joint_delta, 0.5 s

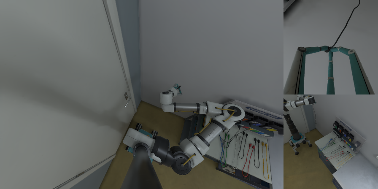R joints 105 32 -111 140 44 -106 38, 562 -104 1172, 78 -27 -57, 35 94 3, 4, tips 0 -17 197, 2 3 198, -4 2 200. Torso joints 439. Base. Camera 36 19 1942, 38 18 -91, 41 -91 0

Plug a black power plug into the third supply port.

R592491576505529545381552t500531487i461475473m544475470 B500500500
